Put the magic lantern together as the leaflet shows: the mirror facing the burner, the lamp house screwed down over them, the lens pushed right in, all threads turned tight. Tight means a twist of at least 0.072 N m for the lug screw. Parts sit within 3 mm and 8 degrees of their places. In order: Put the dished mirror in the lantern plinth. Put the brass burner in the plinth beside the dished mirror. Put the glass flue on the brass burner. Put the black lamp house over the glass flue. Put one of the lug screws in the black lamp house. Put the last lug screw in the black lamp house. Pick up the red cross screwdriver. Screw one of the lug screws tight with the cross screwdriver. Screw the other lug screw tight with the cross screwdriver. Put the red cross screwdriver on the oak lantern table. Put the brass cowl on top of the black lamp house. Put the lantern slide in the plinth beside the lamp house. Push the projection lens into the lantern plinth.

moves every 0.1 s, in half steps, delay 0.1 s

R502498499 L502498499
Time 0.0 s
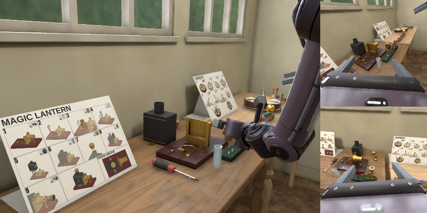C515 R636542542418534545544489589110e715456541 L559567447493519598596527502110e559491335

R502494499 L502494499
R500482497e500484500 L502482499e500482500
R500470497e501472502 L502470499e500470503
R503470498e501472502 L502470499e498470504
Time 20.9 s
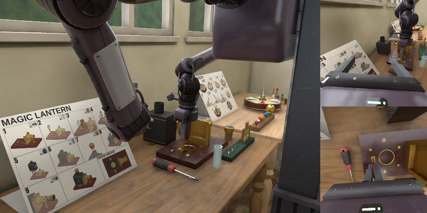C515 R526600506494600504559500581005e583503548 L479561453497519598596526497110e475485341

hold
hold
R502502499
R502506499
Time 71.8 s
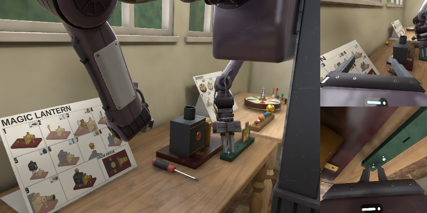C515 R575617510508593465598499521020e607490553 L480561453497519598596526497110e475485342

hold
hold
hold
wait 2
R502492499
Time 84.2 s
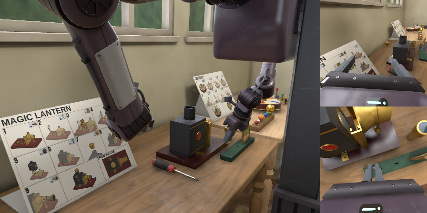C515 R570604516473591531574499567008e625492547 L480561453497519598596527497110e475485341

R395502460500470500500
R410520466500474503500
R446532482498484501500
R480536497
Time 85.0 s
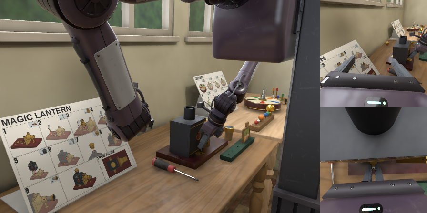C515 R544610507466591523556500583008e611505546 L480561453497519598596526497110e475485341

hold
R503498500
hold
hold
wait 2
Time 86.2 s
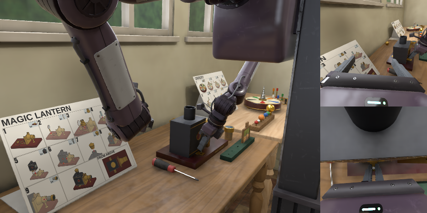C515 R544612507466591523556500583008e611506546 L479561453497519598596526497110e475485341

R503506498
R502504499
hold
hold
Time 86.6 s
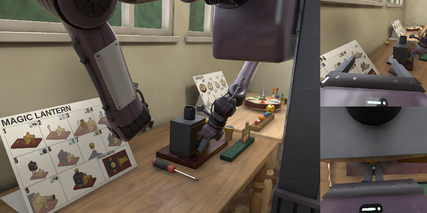C515 R544613507466591523556500583008e610506545 L479561453497519598596526497110e475485341

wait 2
R501500502
R501502502
R503504500
R502504499
R502504499
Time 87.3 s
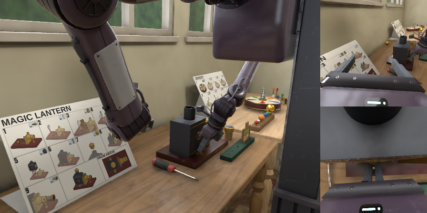C515 R544614507466591523556500583008e610507545 L479561453497519598596526497110e475485341

hold
hold
hold
R502498499501500502510
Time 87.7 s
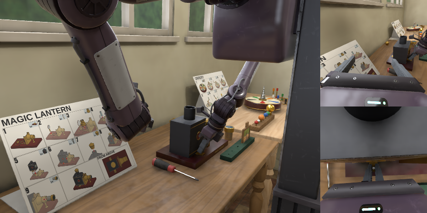C515 R544615507466591523556500583008e610507545 L479561453497519598596526497110e475485341

R502498499501500502506
R502498499500500500500
hold
R503500500
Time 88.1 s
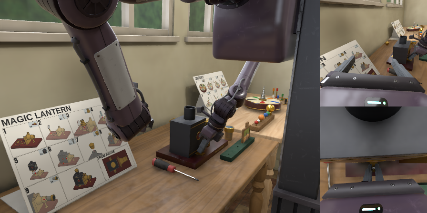C515 R544614507466591523556500583008e610507545 L479561453497519598596526497110e475485341

hold
R504496499 L509508506494498495486
R503490498 L520522515483496483500
R505480497 L533536523471492474460
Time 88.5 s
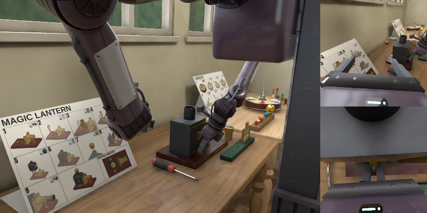C515 R544614507466591523556500583014e610507545 L481563454497526597598520498110e475485342

R508470497 L543548529461486466460
R511460495 L546554533456480463460
R515448494 L548554532455478461460
R527436507502500499500 L548554529454474464460
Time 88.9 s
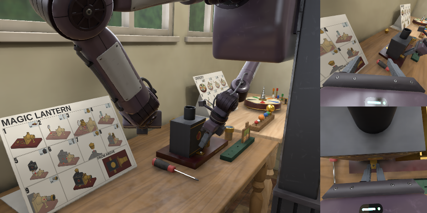C515 R546605506466591523556500583014e614502547 L491575462497555584599492509069e471490349

R546424533502502496500 L548554529454472467469e469536574
R555424556503502493500 L548554529453470469500e469540591
R555434576503502493500 L548552529454466474500e476546601
R547450594504502492500 L549552527454464477500
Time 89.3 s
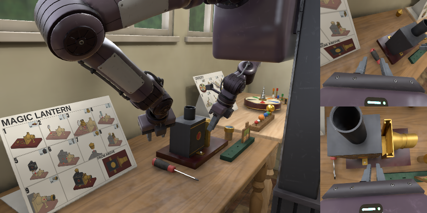C515 R557589518470592525557496582014e629482548 L501587469496581559590477537038e465499367

R537464604503502490500 L545554525453462479500
R525478610503504490500 L542552521454460484500
R514490616504504492500 L541550520452460488500
R504496615504502492500 L539548516454464491500
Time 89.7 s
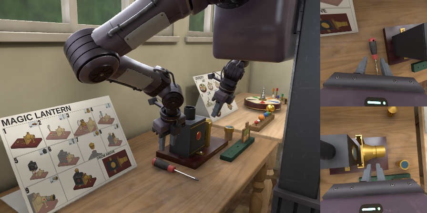C515 R562584539476593528558491581014e636471545 L510598474495595531574482565038e467511387

R497498616503502493500 L534548513459470495500
R490500613504502495500 L523544505469480498500
R486502611505502497500 L513534498484490499500
R483504610504502495500 L504522495494496499500
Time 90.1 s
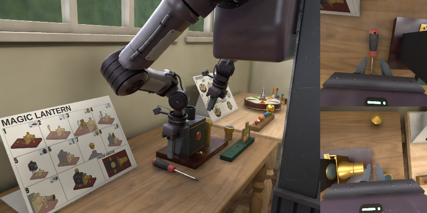C515 R561584565480593530558486580014e636471545 L516607478495600504560499580038e480522410

R478508610504502495500
R474516607505502497500 L499502496
R469522608505502497500e435534527
R468524597504502495500e431534524
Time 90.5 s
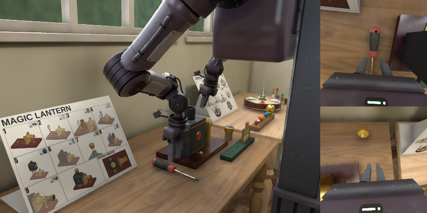C515 R555587590484593533559483579014e628477549 L516610477496600503559500581038e482523412

R468520579
R477518553503502498500
R484510533
R494504516502500499500
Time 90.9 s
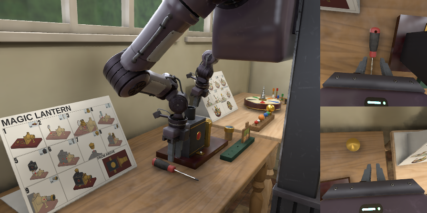C515 R549592607487593535560480578014e614484553 L516610477496600503559500581038e482523412

hold
hold
R500498497
hold
hold
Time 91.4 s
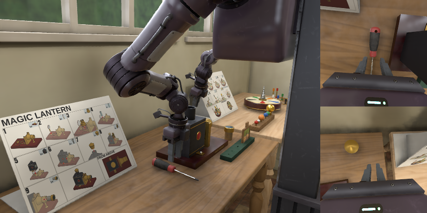C515 R548593608487593535560479578014e612485554 L516610477496600503559500581038e482523412

hold
R498496494 L498498497
hold
hold
hold
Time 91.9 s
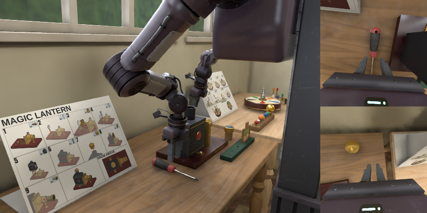C515 R548593608487593535560479578014e612485554 L516610477496600503559500581038e481523411

L498510497
L495522496
L496534498501500502500
L498538497
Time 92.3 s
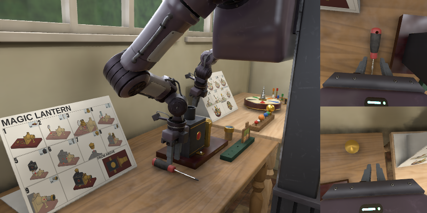C515 R548593608487593535560479578014e612485554 L515614477495600503559500581038e482523411

L499538498
L499532498
L500522497
L500512497
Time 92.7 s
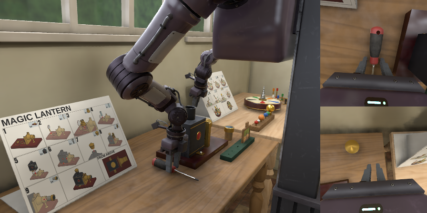C515 R548593608487593535560479578014e612485554 L514621477495600503559500581038e483524412

L500506497
hold
hold
L500498500500500500462
hold
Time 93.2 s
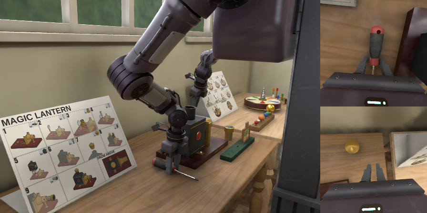C515 R548593608487593535560479578014e612485554 L514623477495600503559500581038e484525412

L500498497
hold
hold
hold
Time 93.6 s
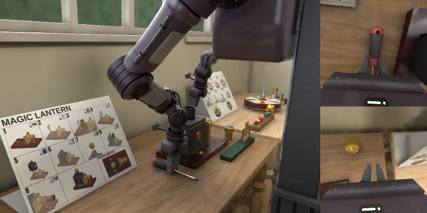C515 R548593608487593535560479578014e612485554 L514623477495600503559500581027e484525412

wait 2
R490494465492494496500 L500486497
R477488433483486493540 L500470497
R465484410477482492540 L496450498506506501500
R460484393473478490540 L491438494515514504500
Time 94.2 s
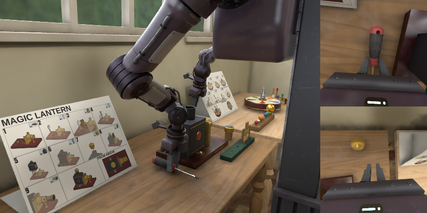C515 R546592601488595528555483582014e611484554 L515619477495600503559500581027e483524412

R457480385470476489540 L484444492526528509500
R456478384469476490528 L477458489532540514500
R456480384470476492500 L475464486534546517500
R457480385469476495500e452504505 L475464486534548520500
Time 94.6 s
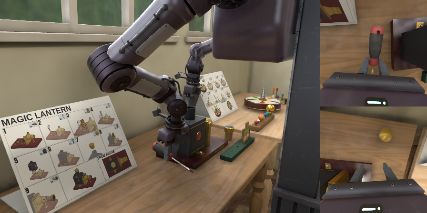C515 R537588577492600505539498592061e606485555 L511608476491597522574492566027e473517401

R457480388468478496500 L478464486533546523500
R455480389468478496500 L478464486531542527500
R454482388469476498500 L478468486529536526500e475454476
R454482388470476502500 L480474490523530523500e490480465
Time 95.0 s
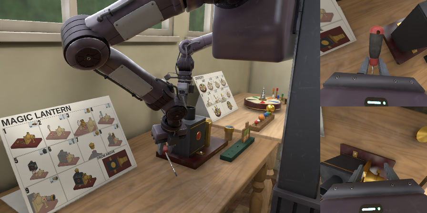C515 R527584553497598481522520595062e596487555 L506600473487587548594495535027e462502392

R453480386467478506500e447512494 L486480490514520517500e500496468
R451480387467478506500e438504493 L494486492510512510500e502502479
R449480391465478506500e432510487 L498494497506506505500
R448480392463480507500e430518481
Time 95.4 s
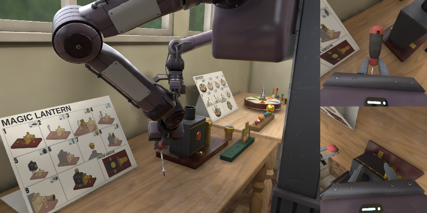C515 R516580528500590457505543590062e584489554 L503596471485578561598504519026e461500385

R447478395460480506500e419512477
R448476400460480502500e406500469
R454480412464482501500e410498464
R466490426471486501500
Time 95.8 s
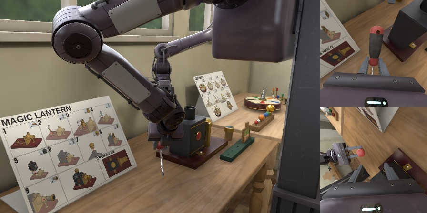C515 R504576505507574433490568573062e567491549 L502596471485577562598505518026e461500385

R483500448483492500500 L503498498
R497506468493498500500
hold
R505500497
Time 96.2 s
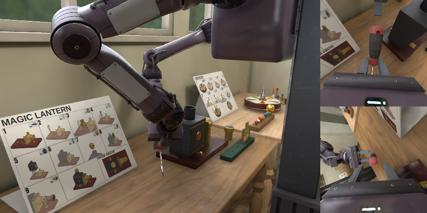C515 R499575493512563423485577562062e557493543 L502596471485577562598504518026e461500385

hold
R502500499
hold
hold
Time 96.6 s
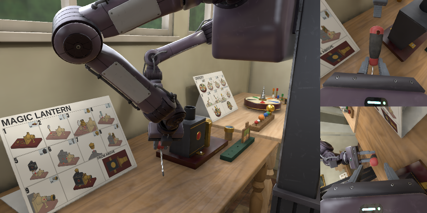C515 R499576492511563423485577562062e558493543 L502596471485577562598505518026e461500385

R504498499
hold
R504500499
hold
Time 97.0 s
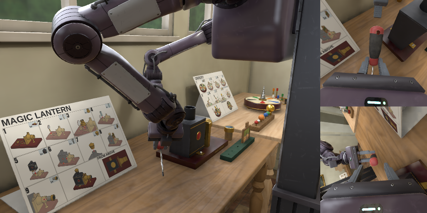C515 R499576492511563423485577562062e558493543 L502596471485577562598505518026e461500385

hold
hold
R505506489498500501500
R506514478
